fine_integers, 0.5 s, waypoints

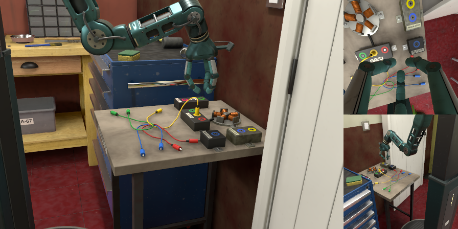R 537 29 958, 12 -12 -99, -49 -87 5, 23, tips 0 -20 152, 18 10 153, -17 10 152. Base. Camera 338 -949 1246, 9 93 -36, 100 -9 3
53662,2900,95762,29515,-7622,2215,2319,0,-1966,15228,1770,1022,15259,-1696,979,15202,0,0,0

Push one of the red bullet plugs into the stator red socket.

54007,419,94869,29449,-2930,4852,2316,0,-1950,15221,1723,1037,15247,-1660,1016,15205,3,0,3
